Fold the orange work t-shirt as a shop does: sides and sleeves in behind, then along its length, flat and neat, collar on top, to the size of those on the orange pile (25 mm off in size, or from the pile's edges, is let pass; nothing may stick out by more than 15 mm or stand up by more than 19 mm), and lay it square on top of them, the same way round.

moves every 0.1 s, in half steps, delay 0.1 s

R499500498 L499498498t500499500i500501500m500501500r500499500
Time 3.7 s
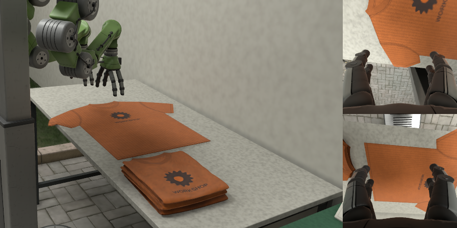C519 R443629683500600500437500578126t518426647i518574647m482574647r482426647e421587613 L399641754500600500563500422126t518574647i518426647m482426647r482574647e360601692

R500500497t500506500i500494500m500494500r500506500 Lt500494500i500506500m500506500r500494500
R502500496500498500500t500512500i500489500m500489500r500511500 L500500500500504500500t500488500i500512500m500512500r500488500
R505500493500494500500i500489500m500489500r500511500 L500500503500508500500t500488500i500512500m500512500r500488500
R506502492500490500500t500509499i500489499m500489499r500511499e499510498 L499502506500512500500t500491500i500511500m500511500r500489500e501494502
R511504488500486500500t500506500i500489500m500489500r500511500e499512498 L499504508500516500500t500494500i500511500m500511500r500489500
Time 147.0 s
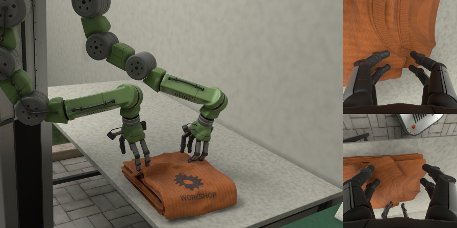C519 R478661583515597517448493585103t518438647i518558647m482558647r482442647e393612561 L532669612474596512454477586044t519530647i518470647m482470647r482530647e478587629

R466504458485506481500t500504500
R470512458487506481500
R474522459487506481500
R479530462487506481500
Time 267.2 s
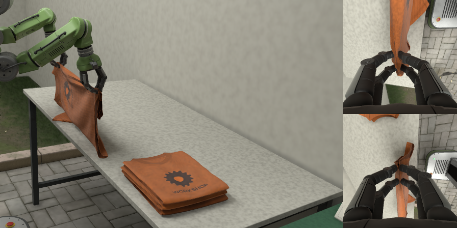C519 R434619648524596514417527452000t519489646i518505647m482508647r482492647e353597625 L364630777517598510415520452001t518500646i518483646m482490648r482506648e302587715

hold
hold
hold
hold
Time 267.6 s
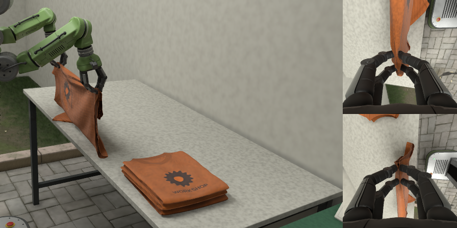C519 R434620648524596514417527452000t519489646i518505647m482508647r482492647e353597625 L364630777517598510415520452001t518500646i518483646m482490648r482506648e302588715

hold
hold
Re500498500 Le503512503
hold
hold
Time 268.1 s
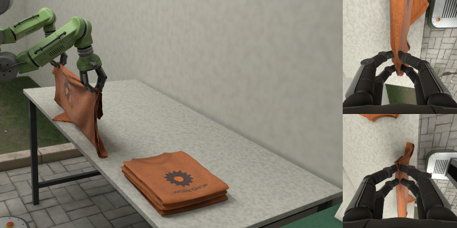C519 R434620648524596514417527452000t519489646i518505647m482508647r482492647e353597625 L364630777518598510415520452001t518500646i518483646m482490648r482506648e303589716

hold
R494502497 L494500497
R493504496 L491502495
R490510493 L486504492500498497500
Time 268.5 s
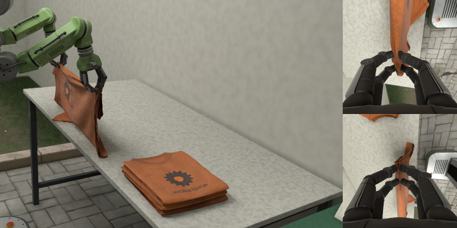C519 R434620648524596514417527452000t519489646i518505647m482508647r482492647e353597625 L364630777518598510415520452001t518500646i518483646m482490648r482506648e302589715

R486514492501500499500 L480508489501498496500
R480522489 L474512486
R499498499500500500500 L499500499500500500500
hold
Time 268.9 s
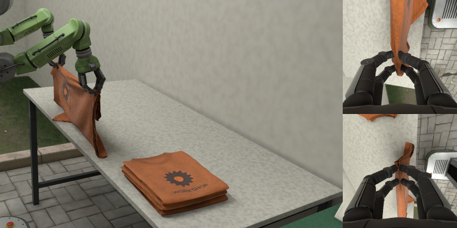C519 R433621647524596514417527452000t519489646i518505647m482508647r482492647e352598625 L362631776518598511415521452001t518500646i518483646m482490648r482506648e301590714

hold
hold
R499498499
hold
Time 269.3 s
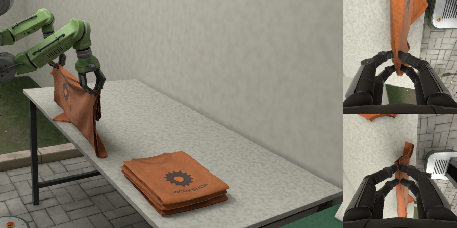C519 R433621647523596514416527452000t519489646i518505647m482508647r482492647e352598625 L362631776519598511415521452001t518500646i518483646m482490648r482506648e301590714

hold
hold
hold
hold
hold
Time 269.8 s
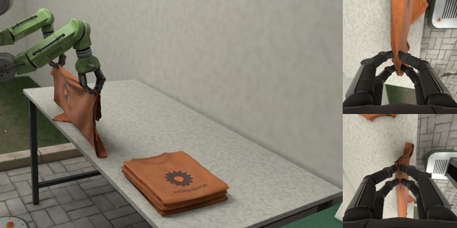C519 R433621648523596514416527452000t519489646i518505647m482508647r482492647e352598625 L362631776518598511415521452001t518500646i518483646m482490648r482506648e301590714

hold
hold
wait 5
Re500498500 Le503516503
hold
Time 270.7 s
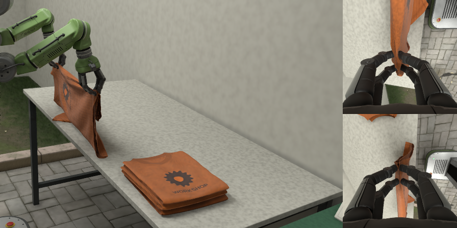C519 R433621648523596514416527452000t519489646i518505647m482508647r482492647e352598625 L362631776518598511415521452001t518500646i518483646m482490648r482506648e301591714

hold
hold
hold
hold
hold
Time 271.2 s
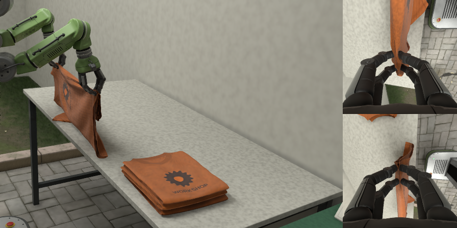C519 R433621647523596514416527452000t519489646i518505647m482508647r482492647e352597625 L362631776518598511415521452001t518500646i518483646m482490648r482506648e301592714

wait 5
B498500500
B488500500
B474501500
B459501499
B448501499
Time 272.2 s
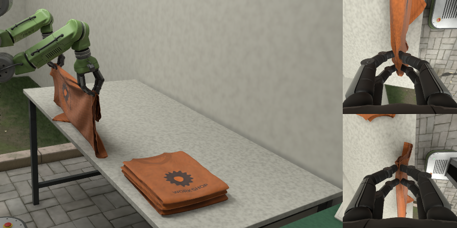C519 R430622646523596513416526452000t519489646i518505647m482508647r482492647e347597622 L360632774518598510415520452001t518500646i518483646m482490648r482506648e297592712

B443501499
B443502499
B450502499
B460501499
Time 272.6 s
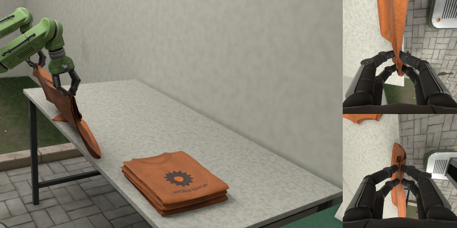C519 R405621631524596514416528453000t519489646i518505647m482508647r482492647e323597608 L335630759519598511415522452001t518500646i518483646m482490648r482506648e273592698

B475500500
hold
hold
hold
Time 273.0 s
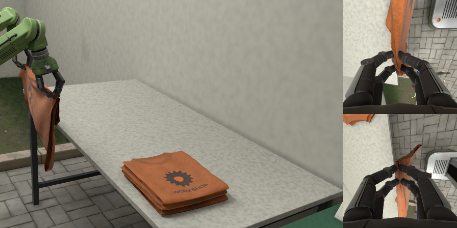C519 R398621627524596514416528453000t519489646i518505647m482508647r482492647e318598605 L328630755519598511415522452001t518500646i518483646m482490648r482506648e268592695

hold
hold
hold
hold
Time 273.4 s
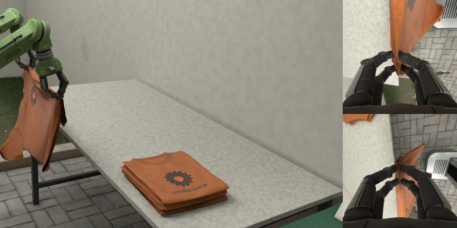C519 R400622628523596513416527452000t519489646i518505647m482508647r482492647e318597605 L330631756518598510415521452001t518500646i518483646m482490648r482506648e268592695

hold
hold
hold
hold
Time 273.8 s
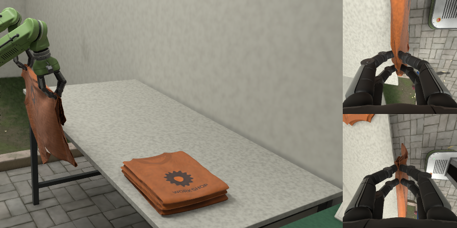C519 R399621627524596514416527453000t519489646i518505647m482508647r482492647e318597605 L329631756519598511415521452001t518500646i518483646m482490648r482506648e268592695

hold
hold
hold
hold
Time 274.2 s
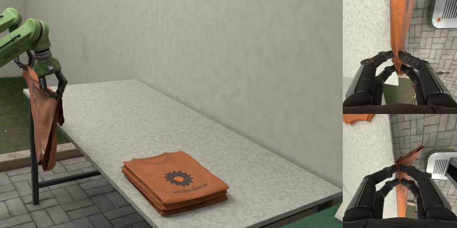C519 R399621627523596514416527453000t519489646i518505647m482508647r482492647e318597605 L329631756519598511415521452001t518500646i518483646m482490648r482506648e268592694

hold
hold
hold
hold
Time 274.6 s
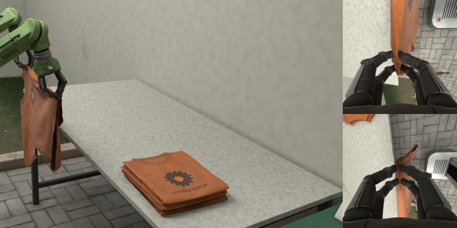C519 R399621627523596514416527453000t519489646i518505647m482508647r482492647e318597605 L329631756518598511415521452001t518500646i518483646m482490648r482506648e268592695

hold
hold
hold
hold
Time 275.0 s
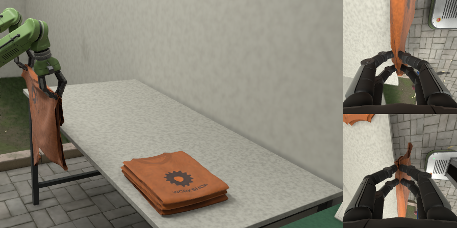C519 R399621627523596514416527453000t519489646i518505647m482508647r482492647e318597605 L329631756519598511415521452001t518500646i518483646m482490648r482506648e268592694

hold
hold
hold
hold
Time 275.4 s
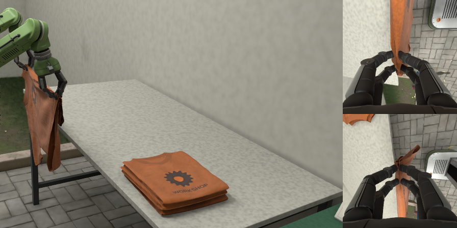C519 R399621627523596514416527453000t519489646i518505647m482508647r482492647e318597605 L329631756518598511415521452001t518500646i518483646m482490648r482506648e268592695

hold
hold
hold
hold
